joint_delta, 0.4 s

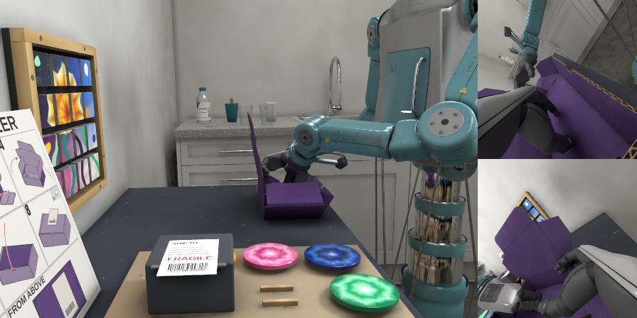R joints -6 18 -7 91 103 -39 -6, 415 -123 77, 11 98 -16, 99 -12 -10, 61, tips 15 9 124, 21 84 125, 7 84 125. L joints 34 17 -57 88 50 -57 -55, 424 -8 18, 30 0 -95, 11 99 3, 27, tips 19 -17 124, 15 -75 125, 6 -43 74. Torso joints 374. Base. Camera 690 958 322, -14 -97 -18, -99 15 -2

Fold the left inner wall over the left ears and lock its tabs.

R504500496487498497508499t500500500i500500500m493499500 L536443449609305303706524t497516501i500483500m500500500 B500500500
